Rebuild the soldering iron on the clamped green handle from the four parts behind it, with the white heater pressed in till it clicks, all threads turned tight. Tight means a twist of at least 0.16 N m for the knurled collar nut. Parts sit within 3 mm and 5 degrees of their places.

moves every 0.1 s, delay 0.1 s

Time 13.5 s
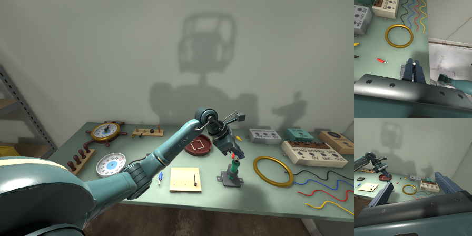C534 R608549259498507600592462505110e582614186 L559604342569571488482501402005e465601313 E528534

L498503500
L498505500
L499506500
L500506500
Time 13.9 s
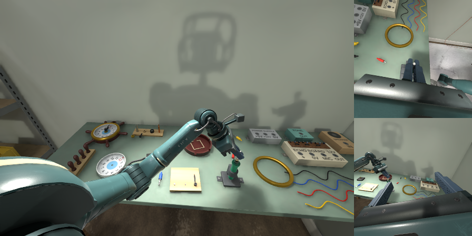C534 R608549259498507600592462505110e582614186 L559605342569571488482501402005e465602313 E528534

L500505500
L500503500
hold
hold
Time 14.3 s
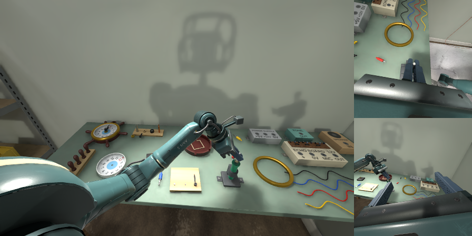C534 R608549259498507600592462505110e582614186 L559608342569571488482501402005e464603312 E528534

L500503500
L500506500
L500507500
L500508500
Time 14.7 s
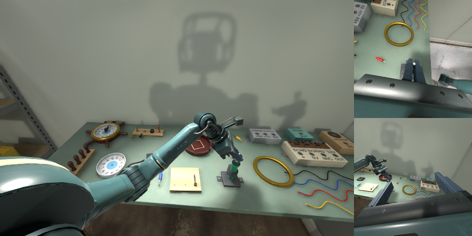C534 R608549259498507600592462505110e582614186 L559609342569571488482501402005e464603312 E528534

L500510500
L500513500
L500514500
L500515500
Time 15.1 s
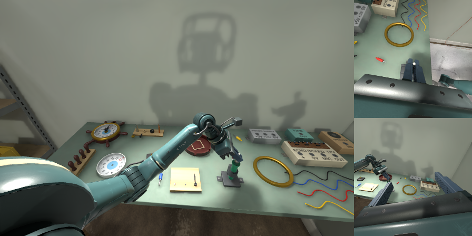C533 R608549259498506600592462505110e582614187 L559609343570570489482502402005e464603312 E528534

L500516500
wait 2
L500511500
L500507500e503502497
L500503500
L500499500
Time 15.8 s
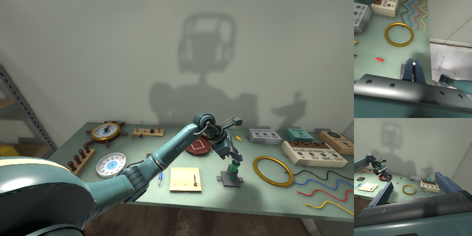C533 R608549259498506600592462505110e582614186 L559609342570571488482501402005e464603312 E528534

L500498500
hold
hold
L500498500500500500529
hold
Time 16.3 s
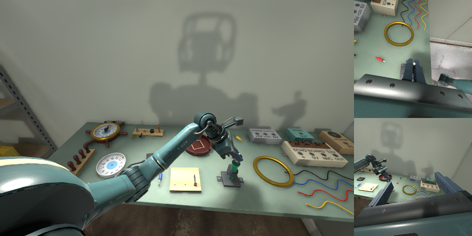C534 R608549259498507600593462505110e582614186 L559609342569572488482501402005e464603312 E528534

hold
hold
hold
hold
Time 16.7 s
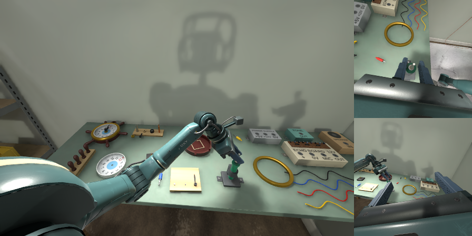C534 R608549259498507600592462505110e582614186 L559608342569571488482501402034e465603312 E528534

L495499500
L488497502
L483495504
L483496505500499500500
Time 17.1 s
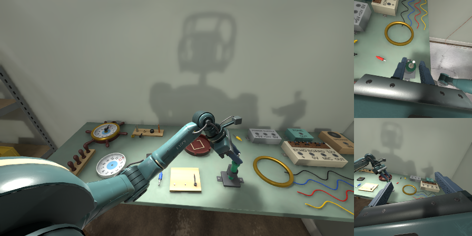C534 R608549259498507600592462505110e582614186 L555607343569572488482501402034e461603312 E528534

L482498508500497500500
L481500512500494500500
L475502519500491500500e482504497
L468504525500489500500e478505495
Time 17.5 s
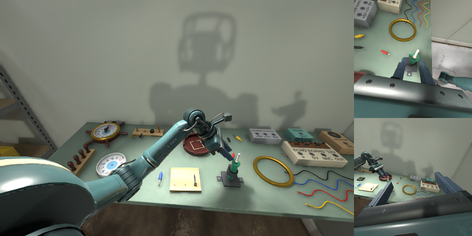C534 R608549259498507600592462505110e582614186 L549606346569572491487501401034e457604312 E528534

L461505531500486500500e473505495
L457506536500484500500e471503495
L455507538500483500500e471502495
L454507539500483500500e473501495
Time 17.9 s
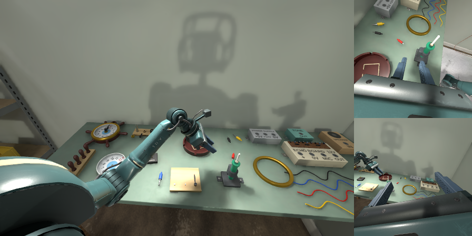C534 R608550259498506600592462505110e582614186 L530609360570571507510501400034e443606310 E528534

L455508539500483500500e475501495
L455509539500483500500e478499495
L454509539500483500500e480499495
L454509540500483500500e483498497
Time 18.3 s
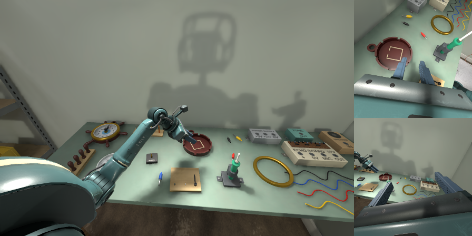C534 R608550259498507600592462505110e582614186 L513612374567571522531500405034e436606308 E528534

L454511540500483500500e486498498
L455511539501483500500e489497499
L455512539501482500500e491496500
L456513539500482500500e494496502
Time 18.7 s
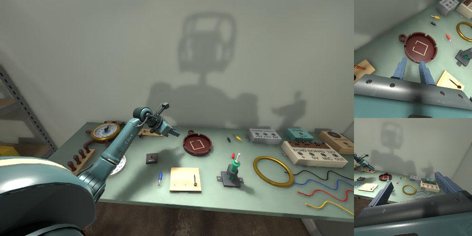C534 R608550259498507600592462505110e582614186 L491616393559571540556501417034e428604307 E528534

L457514539500483500500e497495505
L460515538500484500500e499495507
L465515533500487501500e501494508
L474515527500491501500
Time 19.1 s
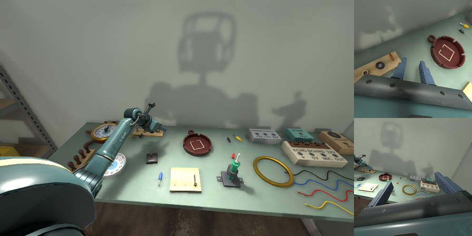C534 R608550259498507600592462505110e582614186 L475622407549571551572500431034e428603309 E528534

L483514520501495500500
L490514515501498500500
L495512510
hold
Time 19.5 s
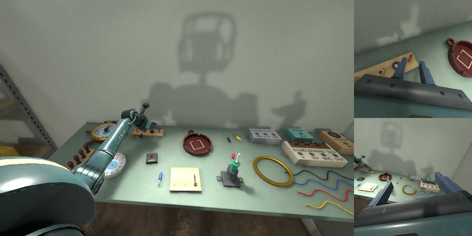C534 R608549259498507600592462505110e582614186 L466628416544570555578500437034e429600312 E528534

hold
hold
hold
L504508506500500500485
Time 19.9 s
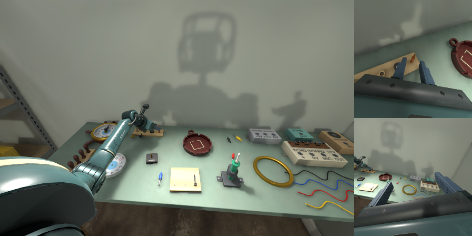C534 R608550259498507600592462505110e582614186 L466629417544570556578501438034e429600313 E528534

L509515511
L511515512
L507511510
L503506505
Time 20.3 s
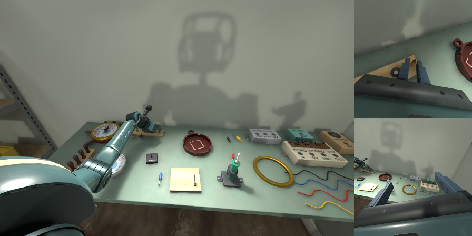C534 R608550259498507600593462505110e582614186 L469635422544570556578500437019e435598316 E528534

hold
hold
L500500500
L500500500500500500481
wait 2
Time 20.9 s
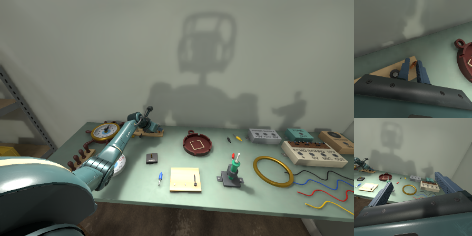C534 R608550259498507600592462505110e582614186 L470636422544570556578500437017e435598317 E528534

hold
L500499500
L500492500
L500485500
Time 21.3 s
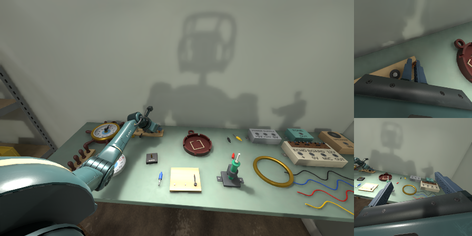C534 R608550259498507600592462505110e582614186 L470635422544570556578500437008e435598317 E528534

L502480499500501500500
L505479496500503500500
L511481491500505500500e499500499
L517482484499508500500e500503497
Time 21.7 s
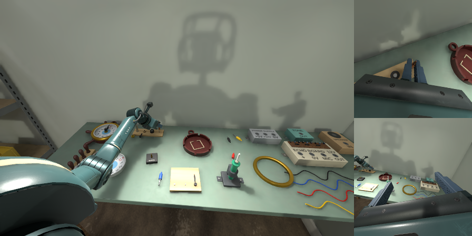C534 R608550259498507600592462505110e582614186 L471627421545571554576501435008e433597317 E528534

L526481477499510500500e500505496
L532480472500513500500e499505495
L537479467500515500500e501505495
L539479465500515500500e503504497
